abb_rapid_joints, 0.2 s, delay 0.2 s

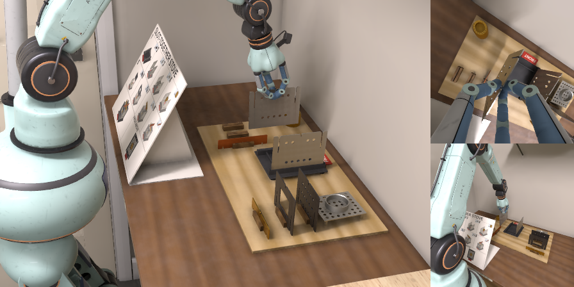R joints -3 24 106 -2 27 99, 546 24 996, 30 0 -95, -8 -100 -3, 0, tips 0 -9 146, 4 3 145, -4 3 146. Torso joints 302. Base. Camera -74 -1288 1697, 28 81 -51, 95 -32 1
MoveAbsJ [-2.8,23.8,105.8,-2.0,27.1,99.1], vmax, fine, tool0;
g_MoveTo 0.0;
Set_thumb [0.0,-9.4,146.0];
Set_index [4.1,3.3,144.9];
Set_middle [-3.9,3.3,145.8];
Set_torso [301.6];
Set_base [0.0,0.0,0.0];

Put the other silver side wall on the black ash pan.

MoveAbsJ [1.2,29.8,99.5,-2.0,30.0,95.3], vmax, fine, tool0;
g_MoveTo 3.6;
Set_thumb [0.0,3.7,138.5];
Set_index [-10.6,-6.2,134.1];
Set_middle [12.1,-6.6,134.5];
